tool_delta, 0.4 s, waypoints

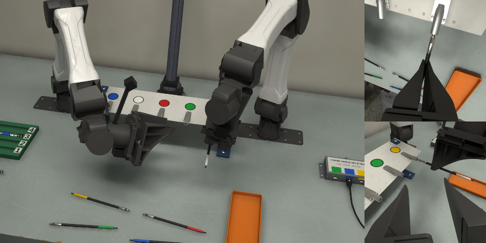R -5 722 960, 93 30 22, 31 -30 -90, 60. L 105 765 960, -28 96 4, 95 28 -16, 5. Camera 1685, 3 60 80, 100 -4 0

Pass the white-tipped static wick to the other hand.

R500500500500500500500 L500501500542499500495
